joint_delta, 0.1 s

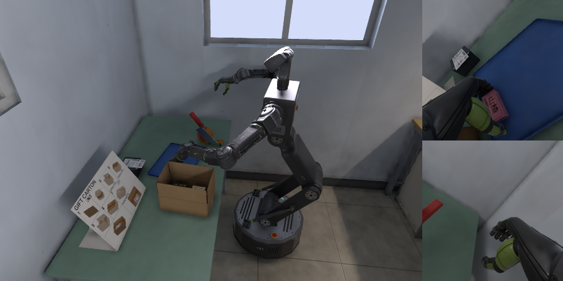R joints 54 76 -48 133 40 -67 60, 477 -285 296, 37 1 -93, 93 0 37, 50, tips 15 14 125, 21 80 126, 4 79 125, -12 80 122, -27 81 110. L joints 55 57 -74 84 55 -46 34, 548 345 35, -8 0 -100, -100 4 8, 86, tips 15 4 124, 21 -98 125, 4 -97 126, -13 -98 122, -27 -95 107. Torso joints 427. Base. Camera -111 1527 1177, 28 -77 -57, -94 -33 -1

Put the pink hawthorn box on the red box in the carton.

R500501500500500500500501t500500500i500500500m500501500r500500500 L490494499490491512503499t500500500i500500500m500500500r500500500l499496498 B500500500
